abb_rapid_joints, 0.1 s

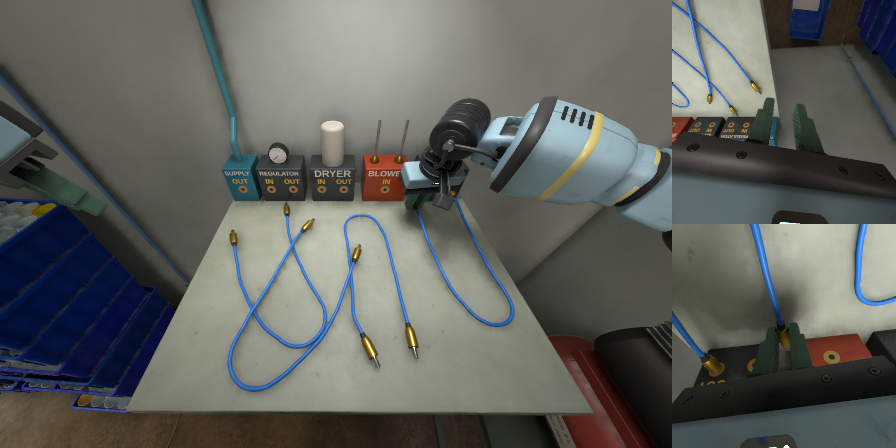R joints 124 36 -89 90 -101 81 -132, 627 -186 37, 29 3 -96, -12 99 0, 14. L joints 152 72 -90 121 -76 95 -146, 440 328 197, 29 -9 -95, 30 95 0, 25. Torso joints 341. Base. Head 0 45. Camera 217 0 383, 70 0 -71, 0 -100 0
T_ROB_R: MoveAbsJ [123.7,36.0,-89.0,90.0,-101.0,80.8,-132.2], vmax, fine, tool0;
T_ROB_R: g_MoveTo 14.2;
T_ROB_L: MoveAbsJ [152.2,71.9,-89.6,120.9,-75.9,95.4,-146.4], vmax, fine, tool0;
T_ROB_L: g_MoveTo 24.9;
Set_torso [340.7];
Set_base [0.0,0.0,0.0];
Set_head [0.0,45.4];

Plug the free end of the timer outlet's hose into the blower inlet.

T_ROB_R: MoveAbsJ [125.9,32.8,-88.1,92.5,-100.4,84.7,-123.9], vmax, fine, tool0;
T_ROB_R: g_MoveTo 0.0;
T_ROB_L: MoveAbsJ [152.1,71.9,-89.6,120.8,-75.9,95.4,-146.5], vmax, fine, tool0;
